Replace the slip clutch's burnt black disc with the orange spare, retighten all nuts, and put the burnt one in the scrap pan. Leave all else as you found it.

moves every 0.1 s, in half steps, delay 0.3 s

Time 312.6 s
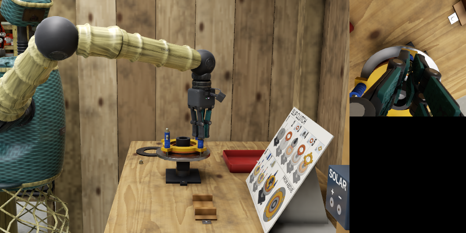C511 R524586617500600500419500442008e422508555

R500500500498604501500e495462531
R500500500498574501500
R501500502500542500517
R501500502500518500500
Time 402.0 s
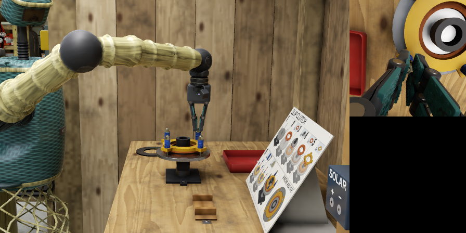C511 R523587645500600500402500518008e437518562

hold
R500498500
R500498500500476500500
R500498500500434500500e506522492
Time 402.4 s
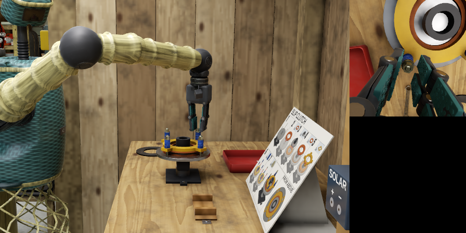C511 R523587645500600500407499537025e436515563

R500500500500404500500
R500502500500394500500e508532488
R498500501500394500500e509532489
R498500501500394500500e509532489
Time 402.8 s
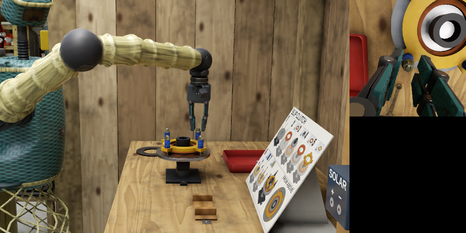C511 R523586645500600500400500506025e437517563

R501498502500394500500e508528491
R500500500500394500500e509528492
R500500500500394500500e506526492
R500502500500394500500e508526493
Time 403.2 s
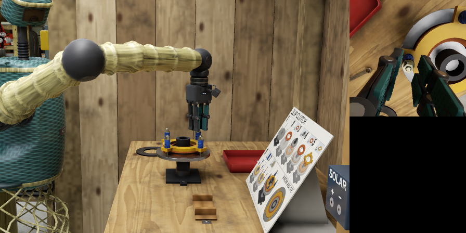C511 R523586645500600500425500433025e438523560

R501500502499394498500e506524495
R500500503500394500500e506524495
R498498501500394500500e506524495
R500500500500394500500
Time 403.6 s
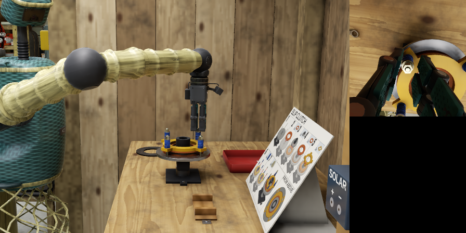C511 R523587645500600500496500400025e440529558

R500502500500394500500e507524496
R498498501500396500500
R500500500499394498500e506520498
R500498500499392498500e506522498
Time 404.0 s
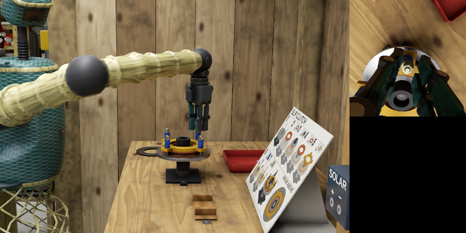C511 R523587645500600500568500427025e441534557

R498502501498394501500e506522498
R500500500500396500500e506520498
R501500502500396500500e506520498
R498500501500398500500
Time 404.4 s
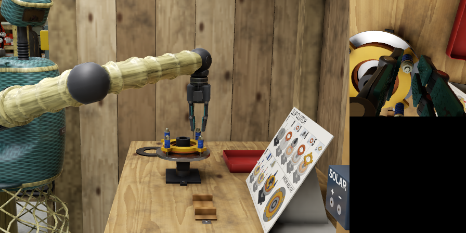C511 R523586645500600500600500497025e442539556

R498500501500398500500e504518499
R498498501500394500500
R500500500500396500500e506518500
R501498502500396500500e506518500
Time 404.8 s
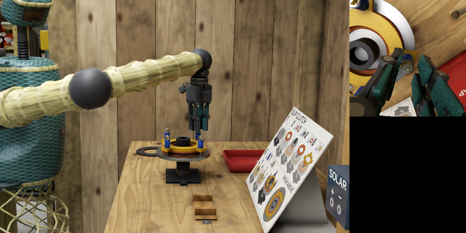C511 R523587645500600500573500568025e443542556

R501500502500402500500e506518500
R500500500500438500500
R498500501500476500500
R498500501
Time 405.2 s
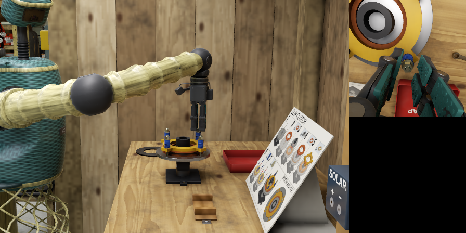C511 R523586645500600500504500600025e444546556

hold
R500500500500502500475
hold
hold
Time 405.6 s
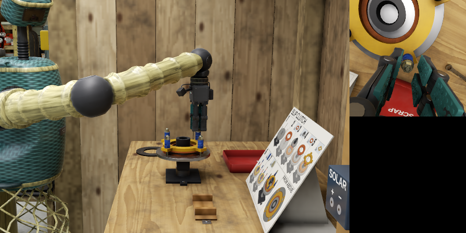C511 R523587645500600501485499599025e445548556

hold
hold
hold
R501498502499504498500
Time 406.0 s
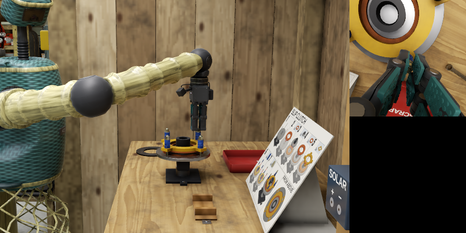C511 R523587645500600501486499599008e445548556

R501498502499538498500e501498502
R501498502500578500500
R501498502500600500500e496484501
R501498502500606500500
R501498502500606500500e497484503
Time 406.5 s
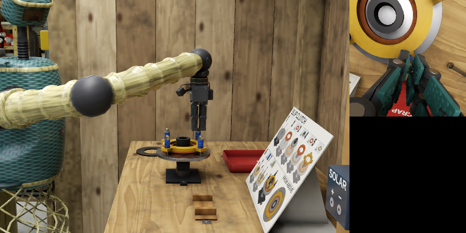C511 R523587645500600500497500600008e445547556

R501498502500604500500
R501498502500604500500e497484503
R501500502500606500500
R501500502500606500500e497482503
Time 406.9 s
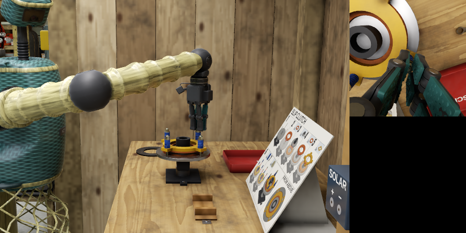C511 R523587645500600500567500575008e444544556

R501500502500606500500e497484503
R501500502500604500500e495480504
R501500502500606500500e495480504
R501500502500604500500e495480504
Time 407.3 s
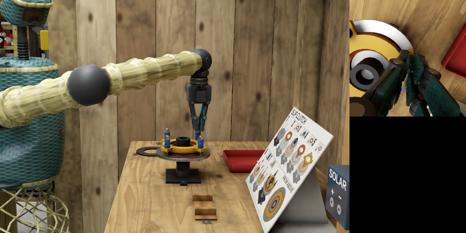C511 R523587645500600500600500506008e443540556

R501500502500604500500e495480504
R501500502500606500500
R501500502500604500500e495476507
R501500502500606500500e497482505
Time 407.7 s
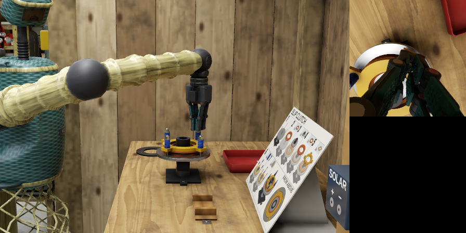C511 R523587645500600500576500435008e441536557

R501500502500604500500
R501500502500604500500e495476507
R501500502500606500500
R501500502500604500500e494476508
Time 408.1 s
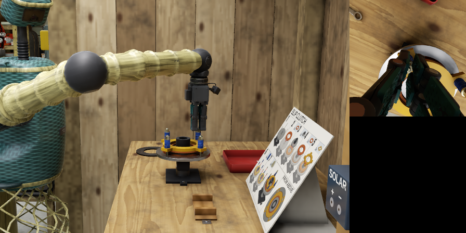C511 R523587645500600500508500400008e440531558

R501500502500604500500e495478510
R500500503500604500500e495476510
R500500503500604500500
R500500503500606500500e492468512
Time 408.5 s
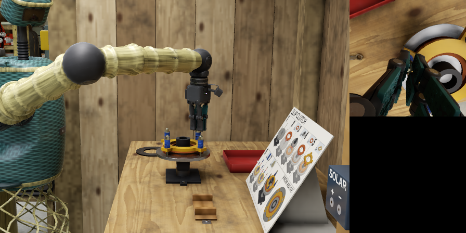C511 R523587645500600500435500424008e439525559

R500500503500608500500e495474512
R501500502500588500500
R500500503500552500517
R500500503500526500500
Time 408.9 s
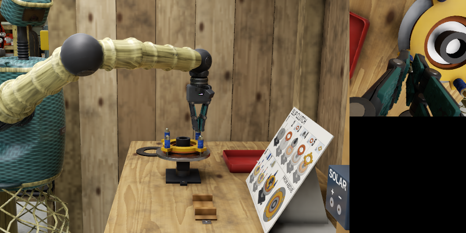C511 R523587645500600500400500491008e437519561

hold
hold
R500498500
R500498500500472500500e505514496
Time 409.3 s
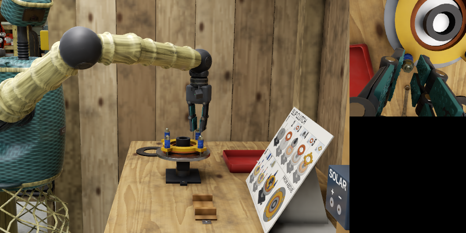C511 R523587645500600500407500536025e436515563

R500500500500430500500e508526491
R500502500500404500500e511532488
R500500500500394500500e511532488
R500498503499394498500e509530489
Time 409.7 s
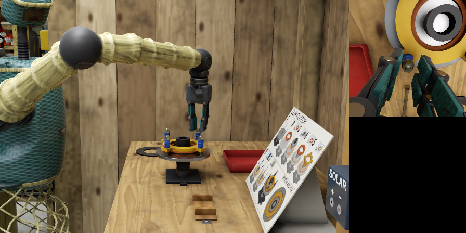C511 R523587645500600500404500529025e436516563

R500500500499394498500
R500500500498394501500e508526493
R500500500498394501500e509530492
R500500503500394500500e509530492
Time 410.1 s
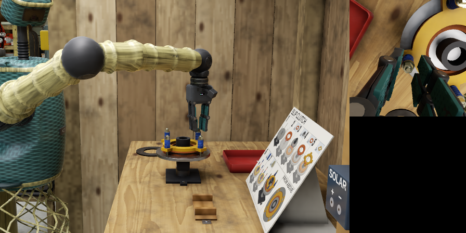C511 R523587645500600500410500456025e438523560

R498500501500394500500
R498500501500394500500e506524495
R501500502500394500500e508530493
R500500500498394501500
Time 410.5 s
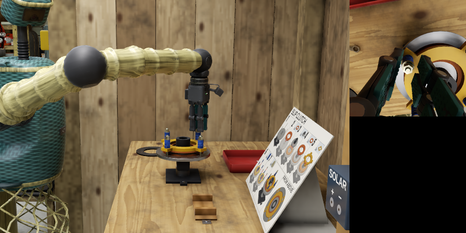C511 R523587645500600500468500405025e440528558

R500500500500394500500e507524496
R498498501500394500500
R500502500500394500500e505522496
R500500500500394500500e506522498
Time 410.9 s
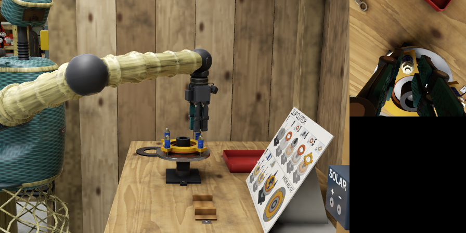C511 R523587645500600500545500411025e441533557

R500500500500394500500e506522498
R498500501500392500500e506520498
R500500503500394500500e506520498
R501500502499396498500e504516499
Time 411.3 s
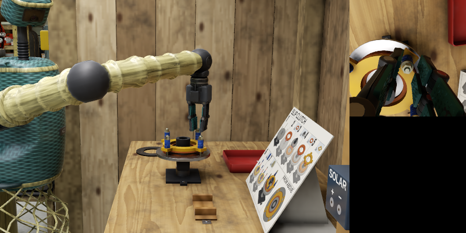C511 R523587645500600500595500469025e442538557

R500500500499398498500e504518499
R498498501500398500500
R500498500500398500500e504516499
R500500500500398500500e506518500
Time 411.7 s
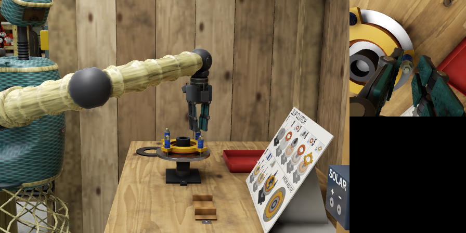C511 R523587645500600500589500546025e443542556

R500502500500400500500e506518500
R498500501500404500500e506516500
R498500501500436500500
R500500500500476500500
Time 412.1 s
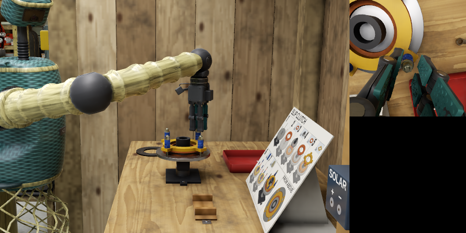C511 R523587645500600500532500595025e444546556

hold
hold
R500498503500500500475
hold
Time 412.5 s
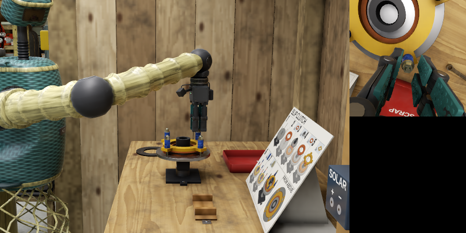C511 R523587645500600501485499599025e445548556

hold
hold
R501500502499506498500
R501500502500540500500e501498502
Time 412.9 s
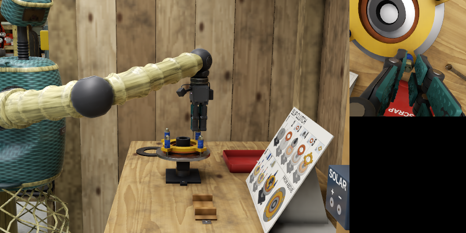C511 R523587645500600501485499599009e445548556

R501500502500580500500
R501500502500600500500e497484503
R501500502500606500500e497486503
R501500502500608500500
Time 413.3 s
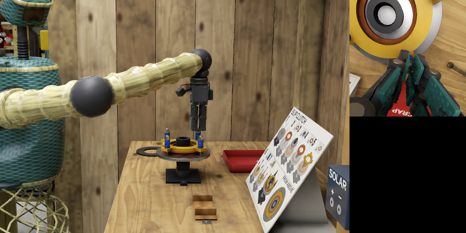C511 R523587645500600500497500600008e445548556

R501500502500608500500e497482503
R501500502500606500500
R501500502500606500500e497484503
R501500502500606500500
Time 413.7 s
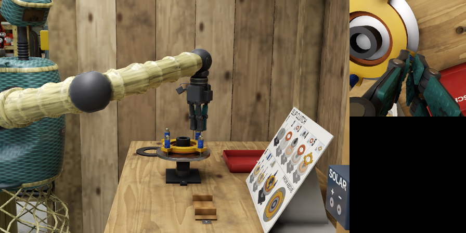C511 R523587645500600500567500574008e443544556

R501500502500606500500e497484503
R501500502500606500500
R501500502500606500500e495480504
R501500502500608500500e495482504
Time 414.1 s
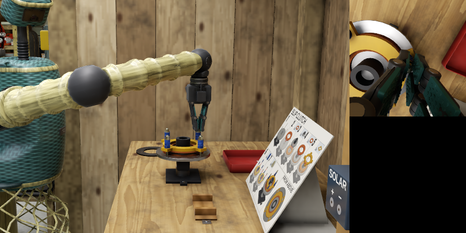C511 R523587645500600500600500505008e443540556

R501500502500606500500e495482504
R501500502500606500500
R501500502500606500500e495480504
R501500502500606500500
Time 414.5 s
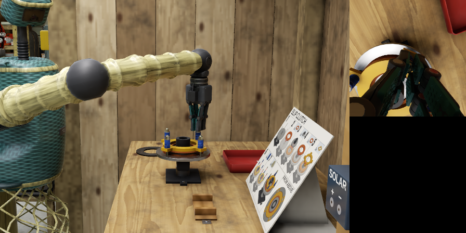C511 R523587645500600500574500433008e442536557

R501500502500606500500e495478507
R501500502500606500500
R501500502500604500500e495478507
R501500502499604498500
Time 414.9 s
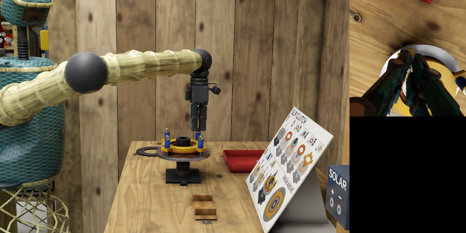C511 R523587645500600500504500400008e440531558

R501500502499606498500e494474508
R500500503499606498500
R501500502500580500500e495480507
R501500502500550500518
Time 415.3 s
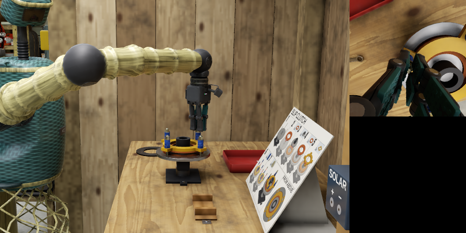C511 R523587645500600500433500426008e439526559

R501500502500524500500
hold
hold
hold
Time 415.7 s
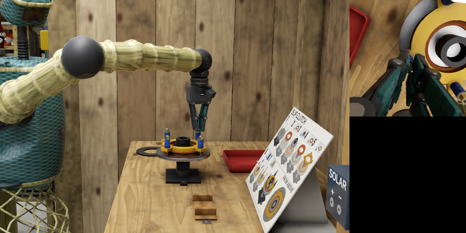C511 R523587645500600500403500476008e438521561

hold
R500476503500496500506
R501456510500488500500e499488508
R501460534499456498500e514496519
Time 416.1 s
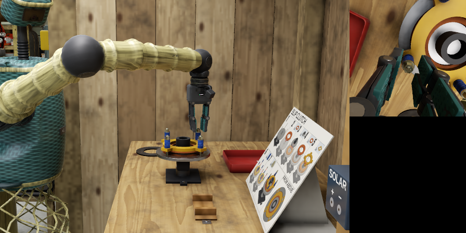C511 R523587645500600500402500479026e438521561

R503482558500422500500e532510530
R509504574500402500500e544522538
R509516577500394500500e548526543
R506524580500390500500e550532544
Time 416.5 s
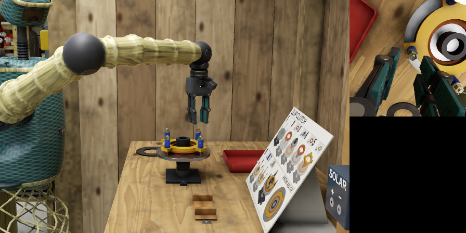C511 R523580650500600500410500457032e439519563

R506526580500390500500e548532546
R508532578500392500500e547536547
R506536580500392500500e546538550
R506544580500390500500e545544548
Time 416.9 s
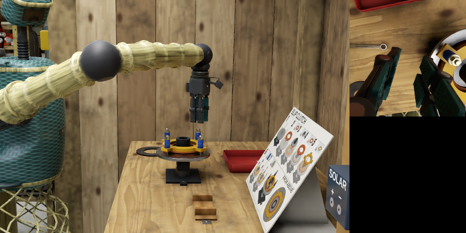C511 R525583666500600500467500406032e448525572

R508546581502390499500e545546551
R508554578502392499500e542544554
R506562577500394500500e539548554
R507576571500402500500e538554552
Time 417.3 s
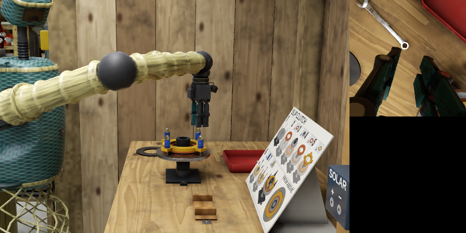C511 R527592683500600500546500411032e459533583

R506584561502416499500e531558542
R502574538502446499500e520550523
R499556514502478499500
R500528503
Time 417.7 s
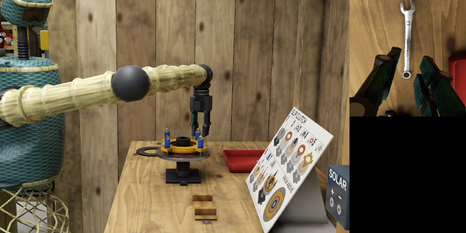C511 R529606699499600500594501466032e468543594

R500510500
R500500500500500500500
hold
hold
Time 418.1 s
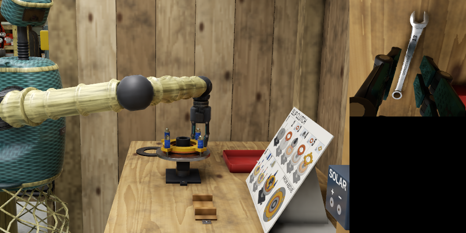C511 R529616703500600500599500483032e470551598

R499516498
R500530497
R500536497e503522497
R500532500e503522497
R498528501e503516500
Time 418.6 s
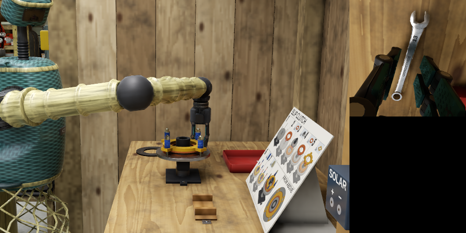C511 R529619702500600500599500483032e471551598

R498524501500498500500e502514499
R500514500
hold
hold
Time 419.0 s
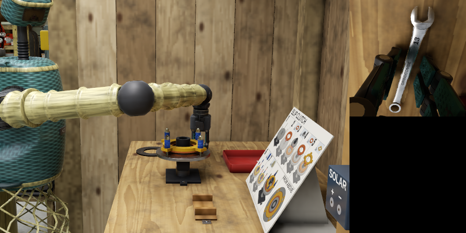C511 R529625702500600500599500483032e471555597

R500504500500500500490
R500504500500500500490
R500504500500500500473
hold
hold
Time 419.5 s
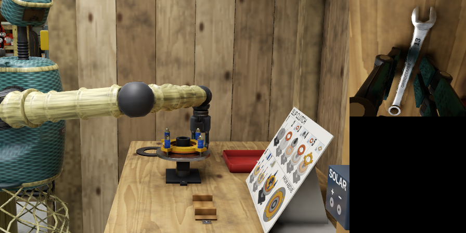C511 R529626702500600500599500484027e471556597

hold
hold
hold
hold
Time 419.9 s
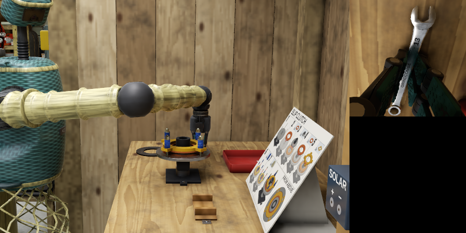C511 R529626702500600500599500484014e471556597

hold
R502476496500498500500
R502448487500492500500e492472491
R506420465500474500500e485468474
R512412441500456500500e478468460
R518414423500444500500e473468452
R519420416500438500500e471480446
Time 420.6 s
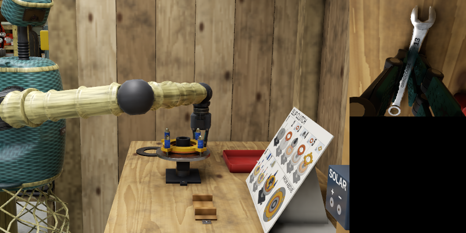C511 R529621701500600500599500486013e470553596

R521424409500432500500e471480449
R522432406498430501500e469488447
R522436401497426500500e471488451
R523440399499426498500e471492451
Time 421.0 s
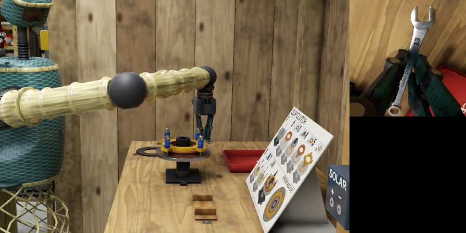C511 R532603686500600501597499525013e465547586

R523444399500424500500e470494454
R524448397498422501500e471494458
R524456394497418500500e474500462
R525462392499416498500e473504460
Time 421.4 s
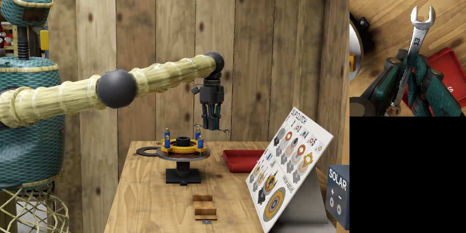C511 R537589665500600501570499572013e458545575

R524476391500418500500e474508462
R522494398498424501500e475510466
R517516429499444498500e482514473
R509528462499468498500e490516482
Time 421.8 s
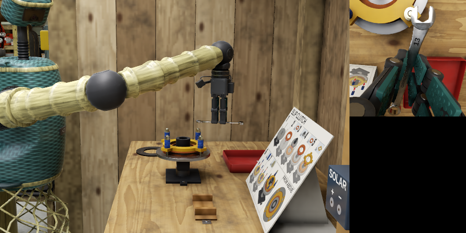C511 R542579642500600501516499599013e452545566

R504522486
hold
hold
hold
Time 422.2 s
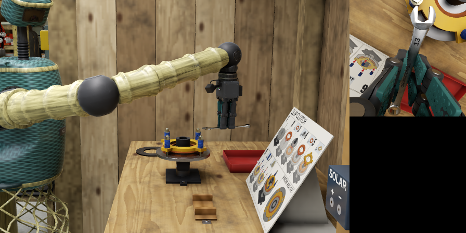C511 R546581625500600501475499597013e448548560

R497512503
R496522501
R493522498
R489512496
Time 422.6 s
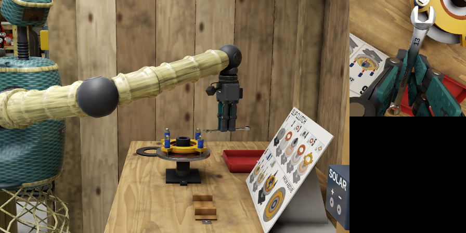C511 R546582625500600500474500597013e448548559

R486504496
R488498495
R492498497
hold
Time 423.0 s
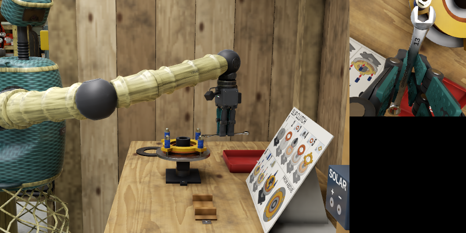C511 R545587624500600500474500597013e447550557

hold
hold
hold
hold
